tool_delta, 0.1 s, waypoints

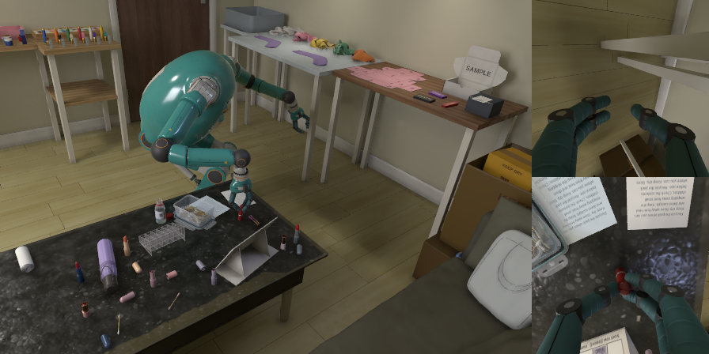R -44 965 1353, 1 100 2, 86 -2 51, 3, tips 0 -9 143, 12 14 146, -12 9 145. L 295 982 2235, 49 87 13, 74 -48 47, 27, tips 0 23 145, 12 -21 146, -12 -21 146. Base. Camera 1438, 3 51 86, 100 -6 0

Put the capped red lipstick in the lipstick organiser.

R502497494501500500497t500523487i500478490m500483492 L499500500500501501501t500501499i500500500m500500500 B500500500
